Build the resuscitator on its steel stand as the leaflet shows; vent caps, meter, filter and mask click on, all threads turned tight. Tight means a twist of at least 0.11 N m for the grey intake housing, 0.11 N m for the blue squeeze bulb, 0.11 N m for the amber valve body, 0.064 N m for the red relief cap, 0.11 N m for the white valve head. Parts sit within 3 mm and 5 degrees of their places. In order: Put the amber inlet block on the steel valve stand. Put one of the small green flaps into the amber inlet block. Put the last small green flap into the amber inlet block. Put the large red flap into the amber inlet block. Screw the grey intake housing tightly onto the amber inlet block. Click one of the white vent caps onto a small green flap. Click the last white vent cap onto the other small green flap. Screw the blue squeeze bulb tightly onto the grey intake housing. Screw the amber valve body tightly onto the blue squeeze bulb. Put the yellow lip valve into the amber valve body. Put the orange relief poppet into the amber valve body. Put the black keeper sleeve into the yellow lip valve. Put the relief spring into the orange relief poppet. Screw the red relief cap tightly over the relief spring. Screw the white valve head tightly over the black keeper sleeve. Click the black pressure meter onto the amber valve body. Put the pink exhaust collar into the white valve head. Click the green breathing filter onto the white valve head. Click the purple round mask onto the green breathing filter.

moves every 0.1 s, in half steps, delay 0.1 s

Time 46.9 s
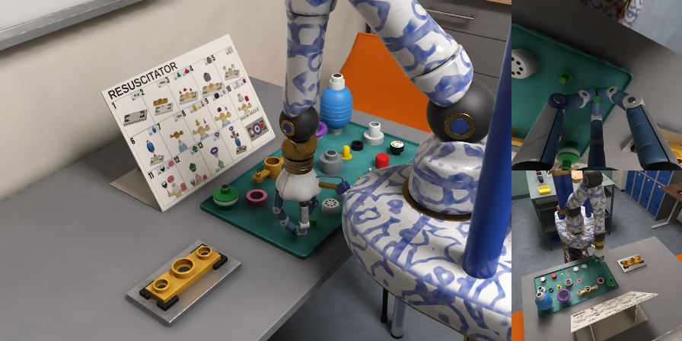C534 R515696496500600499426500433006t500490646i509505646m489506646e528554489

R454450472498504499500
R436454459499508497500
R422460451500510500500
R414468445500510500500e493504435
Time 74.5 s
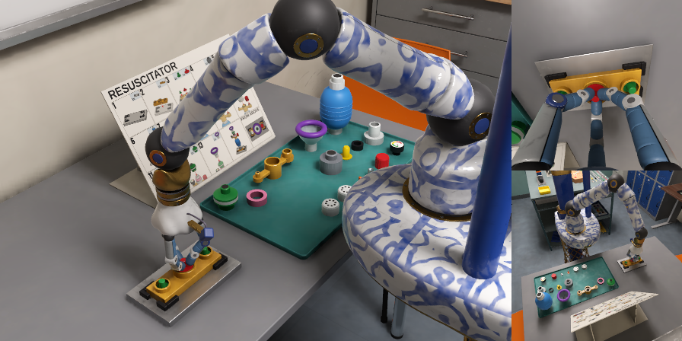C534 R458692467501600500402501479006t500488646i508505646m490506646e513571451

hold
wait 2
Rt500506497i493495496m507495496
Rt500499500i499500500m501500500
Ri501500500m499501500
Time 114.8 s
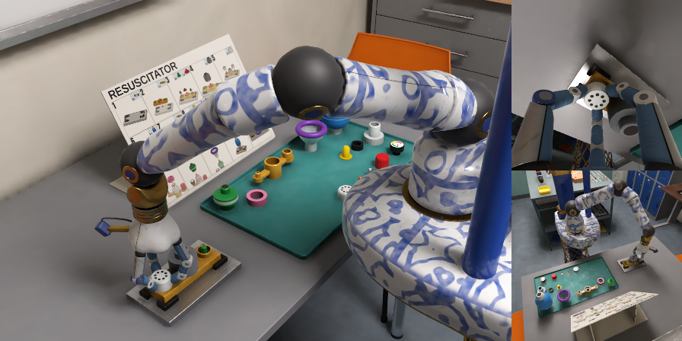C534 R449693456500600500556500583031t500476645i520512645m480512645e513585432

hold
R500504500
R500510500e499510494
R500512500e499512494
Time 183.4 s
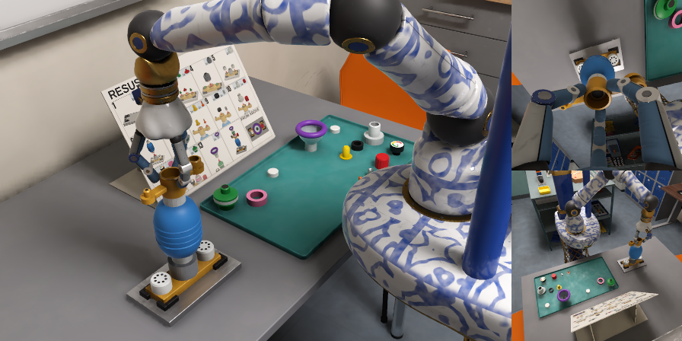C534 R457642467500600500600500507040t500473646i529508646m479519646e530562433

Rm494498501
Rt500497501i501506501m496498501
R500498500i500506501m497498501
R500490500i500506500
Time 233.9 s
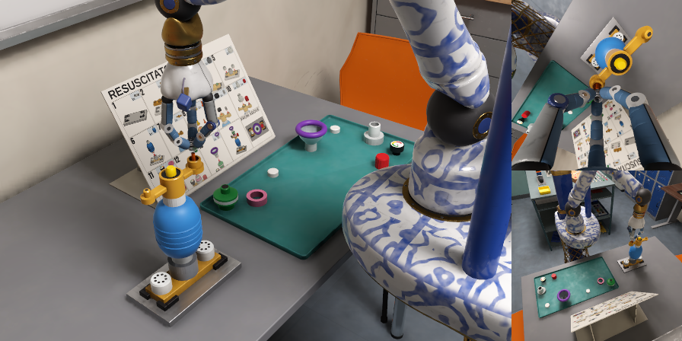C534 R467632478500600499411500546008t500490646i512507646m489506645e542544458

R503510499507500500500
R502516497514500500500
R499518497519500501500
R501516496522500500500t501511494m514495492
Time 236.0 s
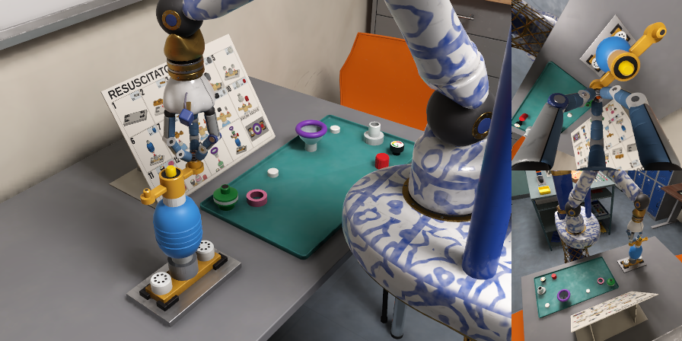C534 R467638478501600500411501546010t500489646i513507647m488507646e540545458

Rt500498499i501501499m499501499
Rt500498499i501501499m498501499
Rt500493500i505503500m495503500
Rt500492501m494503501
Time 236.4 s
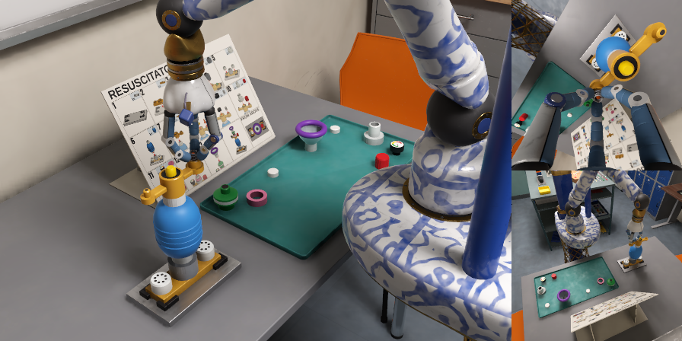C534 R467638478501600500411501546014t500486646i515508646m487508645e540545458

Ri503502501m496502501
Ri501501500
hold
R500494500
R500486500
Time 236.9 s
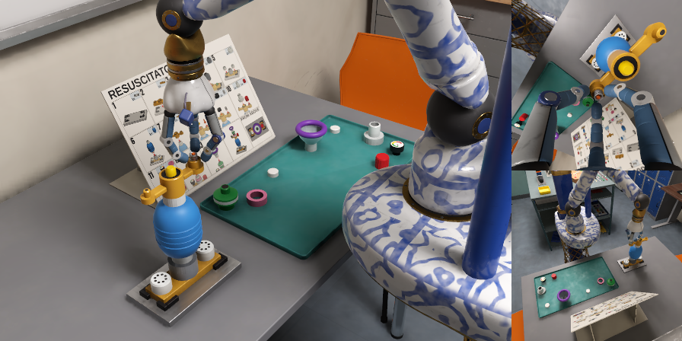C534 R467638478501600500411501546026t500479647i518511646m482510646e540545458

R500478500
R502474501m499500500
R502476501
R500482500
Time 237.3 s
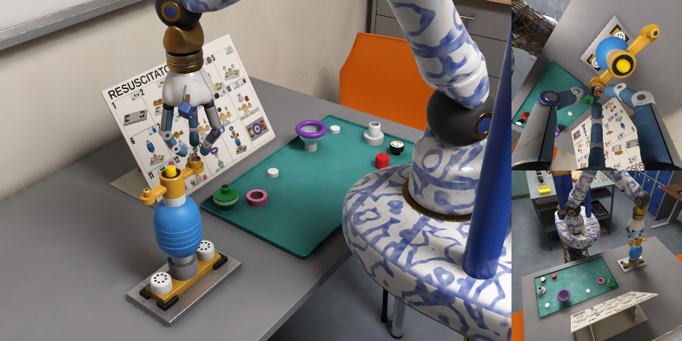C534 R467634478501600500411501546026t500479647i518511646m482510646e542544459

R500490500
hold
hold
hold
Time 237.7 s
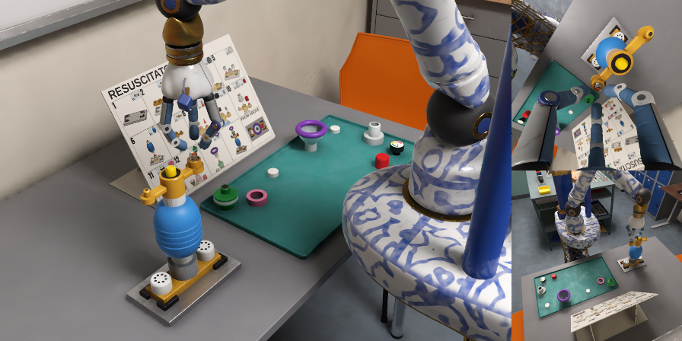C534 R467632478500600500411501546026t500479647i518511646m481510646e543544459

R500494500t500497500i503501500m498502500
R500484500t500491500i507504500m493505500
R502470501t500486500i512507500m488507500
R506460506e513494499
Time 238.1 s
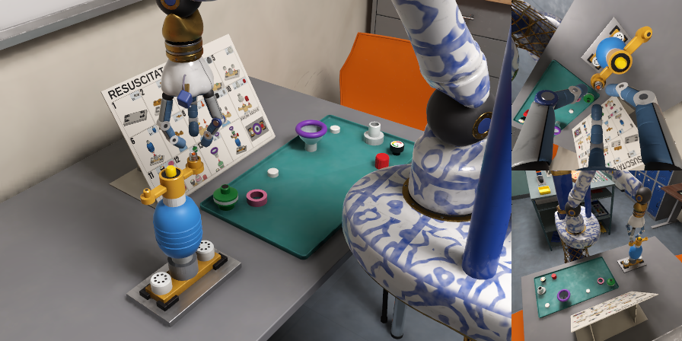C534 R467629478501600500411501546036t500473647i522513646m478513646e543544459

R519460518500496500500
R534468528500490500500
R554478546500484500500t500499500
R568488557501480498500
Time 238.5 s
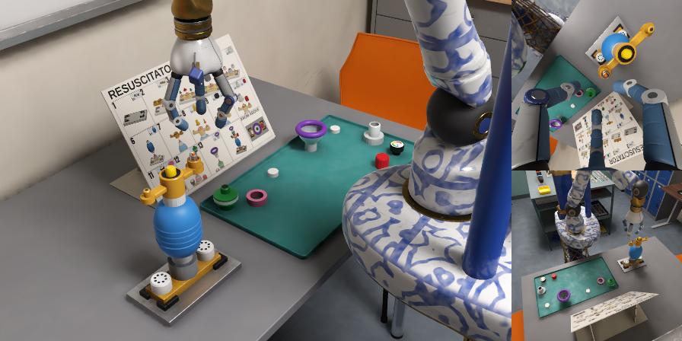C534 R473622482500600500409500541055t500464647i531518646m469518646e548541461

R578496567501478498500
R583504570501474498500
R583510570501474498500
R581516569501474498500
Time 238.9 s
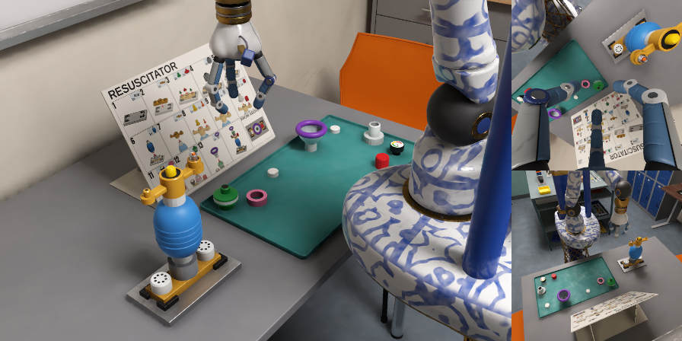C534 R489622496500600500403500525055t500464647i531518646m469518646e561536469

R581520569501474498500
R581522569501474498500
R581526569501474498500
R580528568501474498500
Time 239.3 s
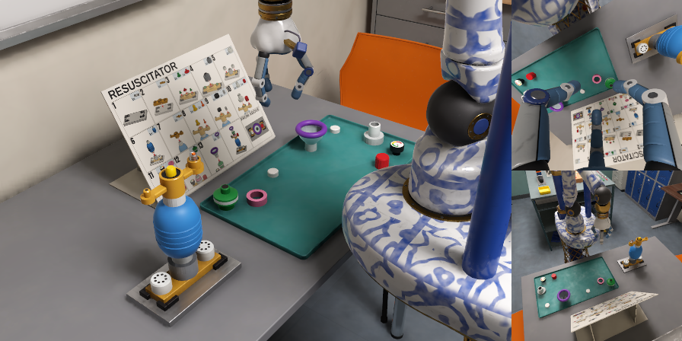C534 R507626511500600500400500506055t500464647i531518646m469518646e574535476

R580530568501474498500
R580534568503472499500
R578536564503474499500
R578540564501474498500
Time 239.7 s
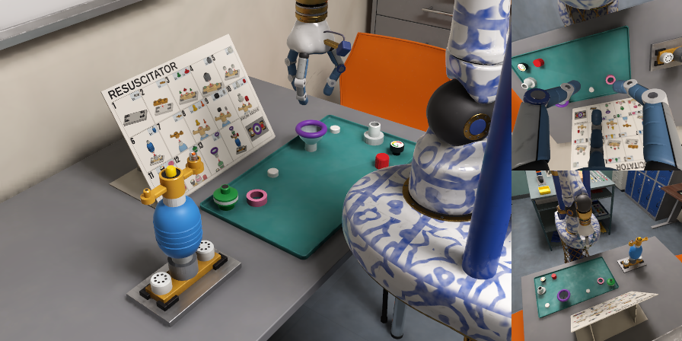C534 R524633525500600500401500486055t500464647i531518646m469518646e581535478

R577544566501474498500
R577546566502472497500
R575550564504474498500e417506498
R572552562503474499500e395514509
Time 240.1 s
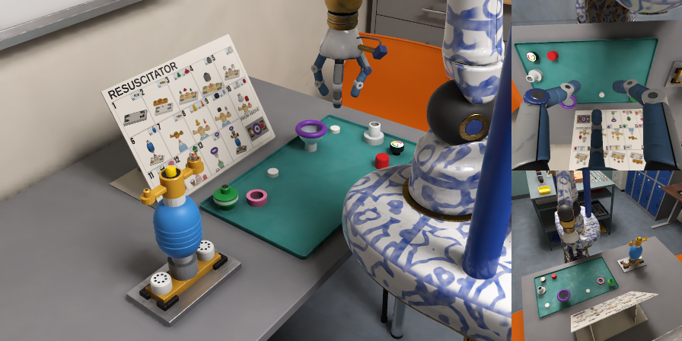C534 R541642537500600499406500466055t500464647i531518646m469518646e576535479

R569556563503474499500
R570562561504474498500
R567568559504472498500
R563572554501472498500
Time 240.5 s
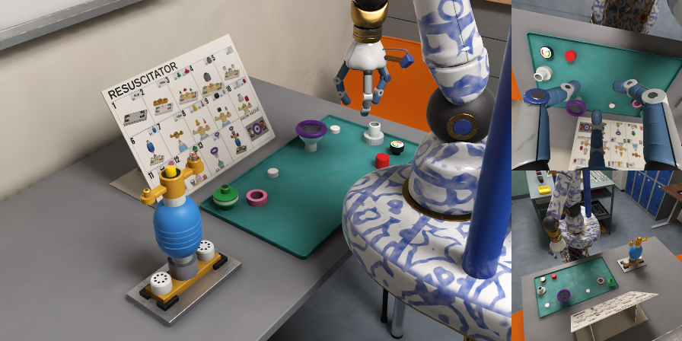C534 R556655550500600500414500449055t500464647i531518646m469518646e557539485

R556578549501474498500
R552586544503474499500
R543590536503476499500
R532586528503482499500e524540586
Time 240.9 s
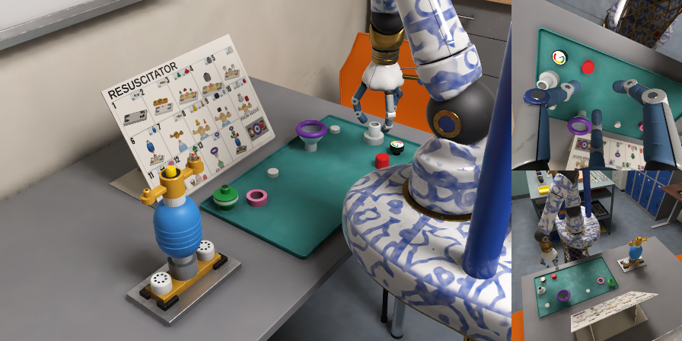C534 R568673560500600500425500433055t500464647i531518646m469518646e551547505

R518576519503488499500e537532570
R509562511502494501500e538526554
R504548505e533520541
R501534503e526514529
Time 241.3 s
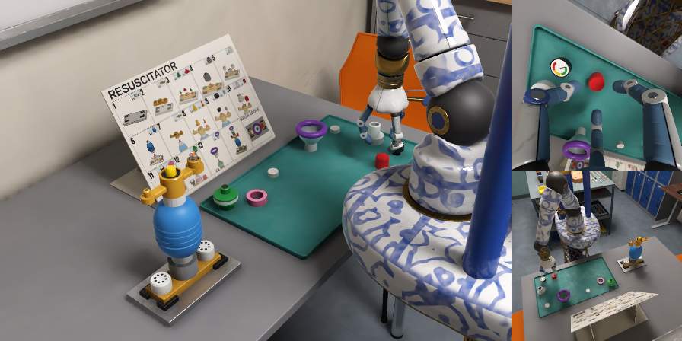C534 R572688563500600500431500428055t500464647i531518646m469518646e557555521

R497522501e518508517
R498514499e512506511
hold
hold
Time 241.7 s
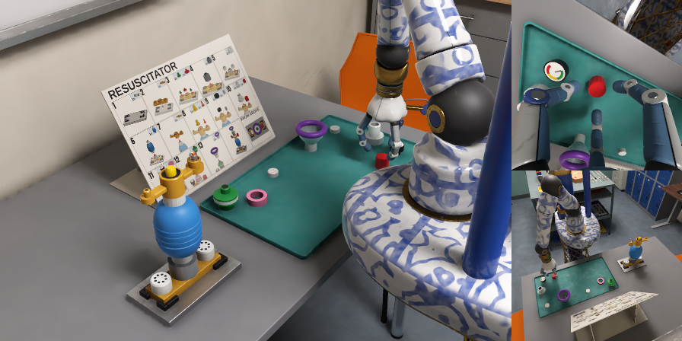C534 R571693563500600501431501428055t500464647i531518646m469518646e561557526

hold
R500506500t500505500i496498500m504498500
R500514500498500499500
R499522502t500505500i496498500m504498500e514514522
R499528502t500505500i496498500m504498500e522516524
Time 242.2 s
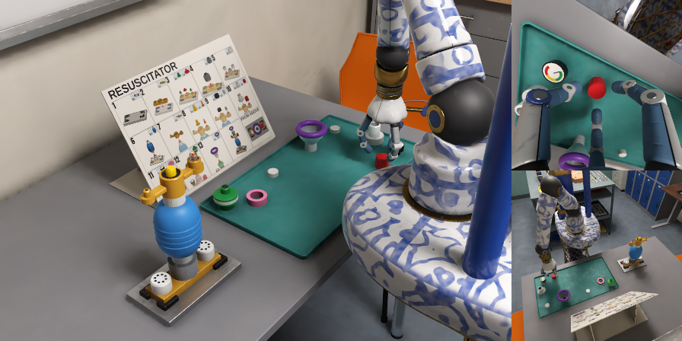C534 R571694563500600500431501428049t500468647i528517646m472516646e561558527

R502526501499500502500t500505500i496498500m504498500
R500518500t500505500i496498500m504498500
R500508500t500505500i496498500m504498500
Rt500505500i496498500m504498500
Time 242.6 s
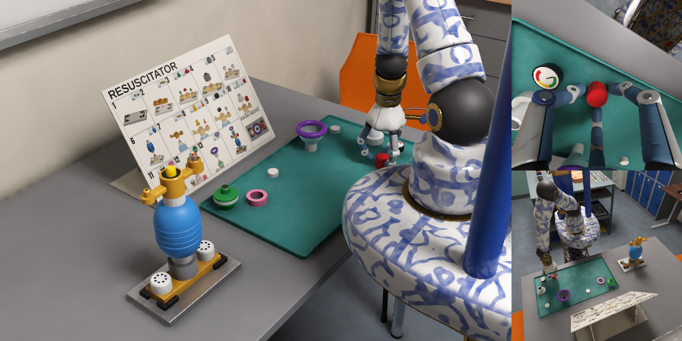C534 R571699563500600499431500428039t500474647i524514646m476514646e564561531

Rt500505500i496498500m504498500
Rt500505500i496497500m504498500
Rt500501500i499499500m501499500
Rt500508496i490494495m510493495
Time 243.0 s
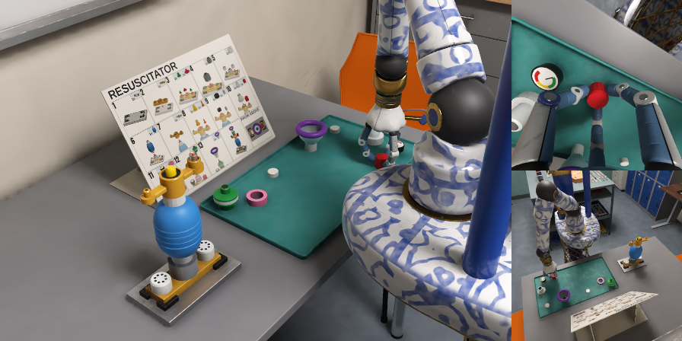C534 R571699563500600499431500428030t500479647i521512647m480512647e564562531

Rt500517491i479488488m521487488
Rt500523487i472484481m528483481
Ri473484482m527484482
R500492500m526484483
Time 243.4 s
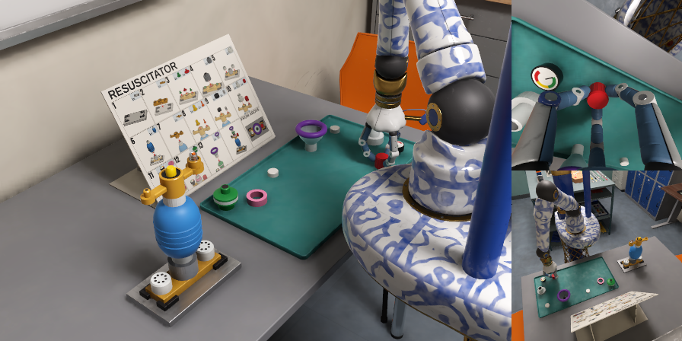C534 R571699563500600499431500428026t500481646i519511645m481511646e564562531

R500480500t500521489i473485483e509486487
R498462499e511472476
R498446496500498500500
R491428492500490500500
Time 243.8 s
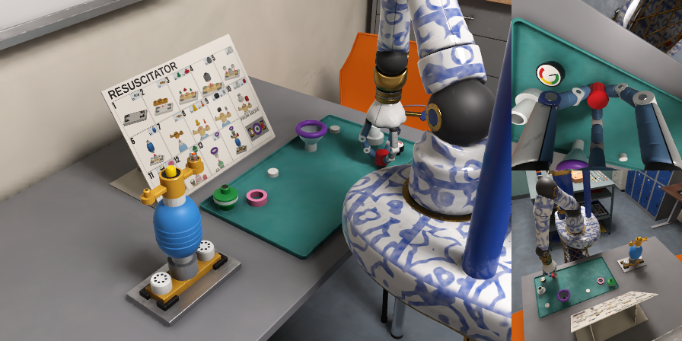C534 R571695563500600499431500428026t500481646i519511645m482511645e566559529

R481414485500482500500
R471404476500470500500
R462404467498460499500
R452408461498454499500
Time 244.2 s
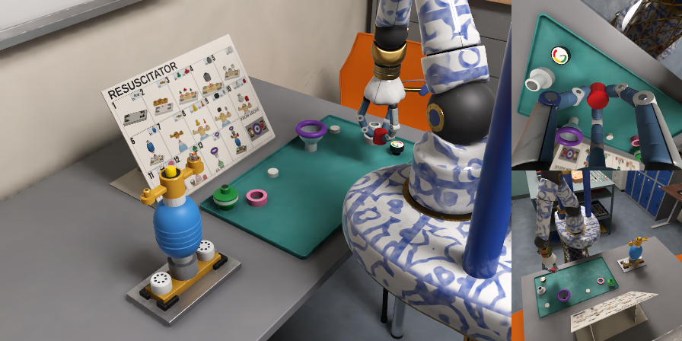C534 R567678560500600500441500419026t500481646i519511645m482511645e566547514

R443412455498452499500
R438420449500450500500
R433426446500448500500
R429432441497450501500
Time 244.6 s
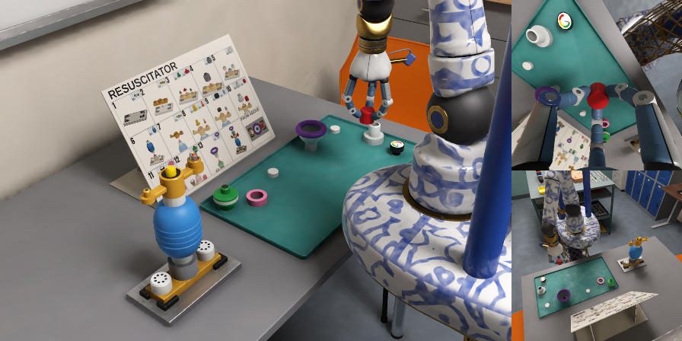C534 R556659551500600501472501404026t500481646i519511645m482511645e569538495

R426436438497450501500
R424440437498450499500
R421444435498450499500
R418450436497448501500
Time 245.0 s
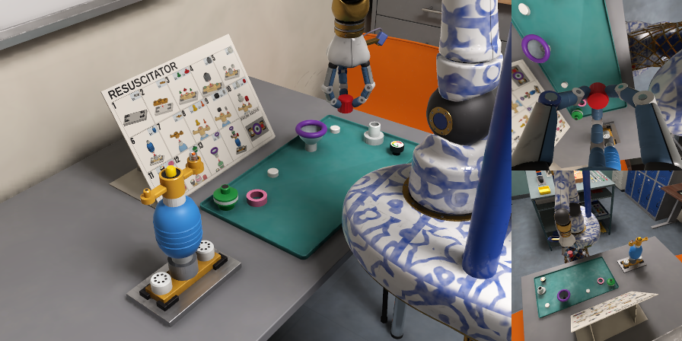C534 R541645538501600501508501400026t500481646i519511645m482511645e574535481

R417454433497448501500
R416456432497450501500
R414460431499450502500
R414464431499450502500
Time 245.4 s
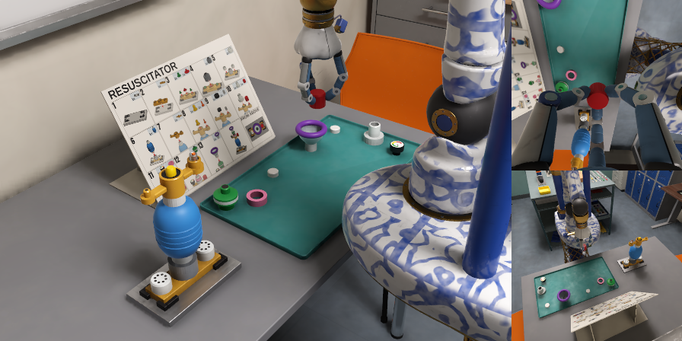C534 R524635525501600501543500410026t500481646i519511645m482511645e576534475

R415466429497450501500
R412468429497450501500
R412472429499448502500
R414478428499450502500
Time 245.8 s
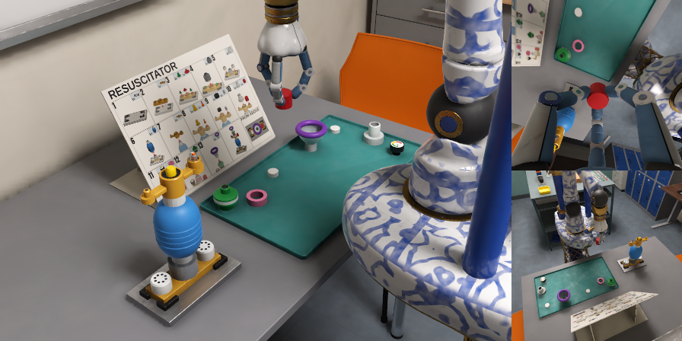C534 R506627510501600501573500431026t500481646i519511645m482511645e572534475

R412480427497450501500
R411484428497450501500
R412490429499452502500
R417496430499458502500
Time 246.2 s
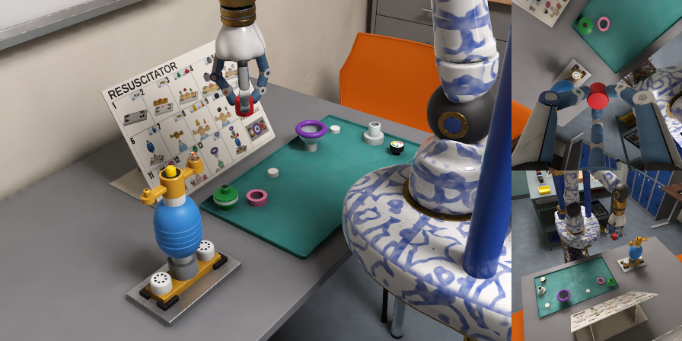C534 R487623495501600500593499463026t500481646i519511645m482511645e562536478

R420504432499466502500
R432516443499476502500
R447524457499486502500
R469528474499494502500
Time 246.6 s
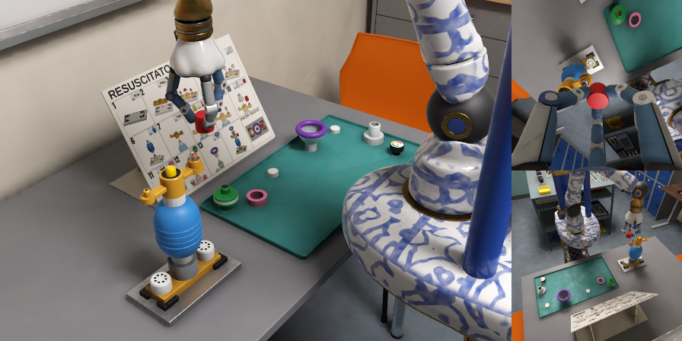C534 R470624481501600501599499488026t500481646i519511645m482511645e549541481

R485528490
R497522498
R500514500
R500506500
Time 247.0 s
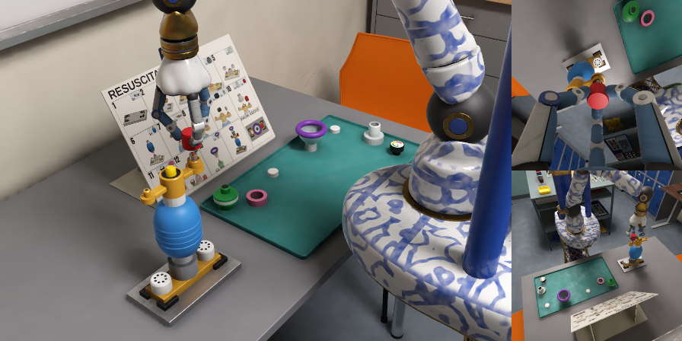C534 R466630478501600500600499491026t500481646i519511645m482511645e543543481

hold
hold
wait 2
R502506501501500503500
R506512502500500507500
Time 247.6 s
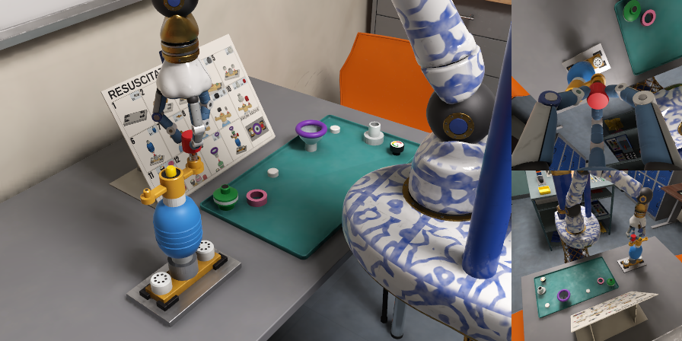C534 R466630478500600500600500491026t500481646i519511645m482511645e543543481

R509514501500500514500
R512514501500500522500
R513514499501500524500
R512512501502500523500
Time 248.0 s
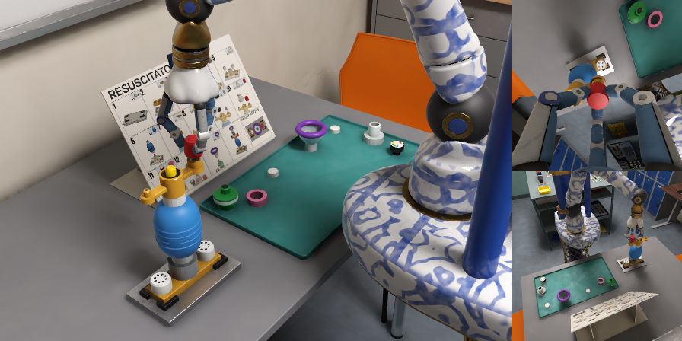C534 R467633478491600500599509491026t500481646i519511645m482511645e549541480

R504508501502500516500
R500506500
R493504500499500497500i473486483
R490502501499500490500
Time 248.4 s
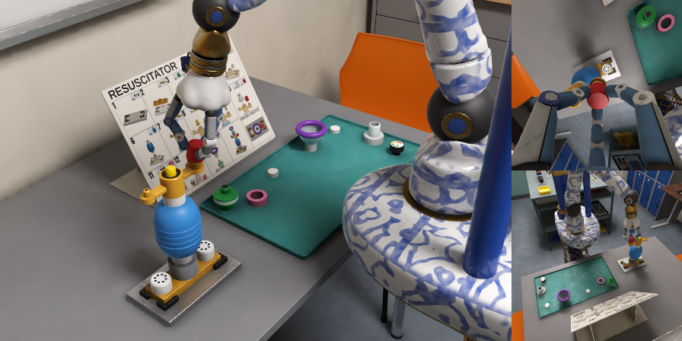C534 R468636478479598501597521491026t500481646i519511645m482511645e554538479

R489502502499500480500
R490504501499500473500
R493506500499500476500
R497508501499500483500
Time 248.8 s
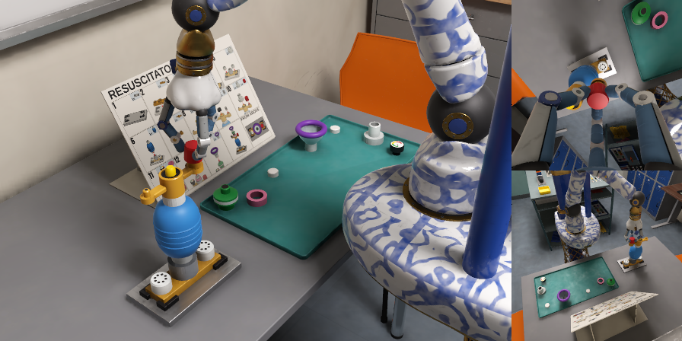C534 R466636478492600501599508491026t500481645i519512645m481511645e546542481

R500508500
R500508500499500497500
R500506500
hold
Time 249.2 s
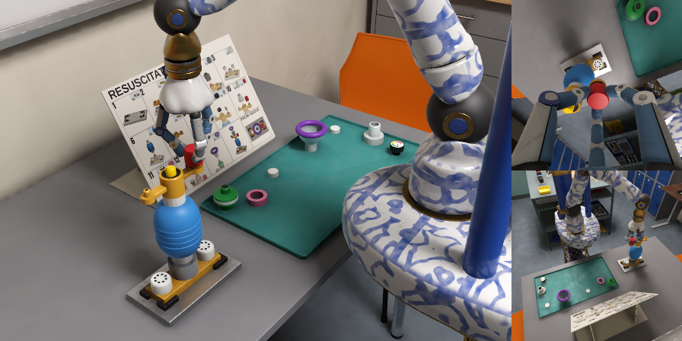C534 R466638478500600500600500491026t500481645i519512645m482511645e541544482

hold
hold
R500504500500520500500
R500504500500546500500
R499504502500576500500
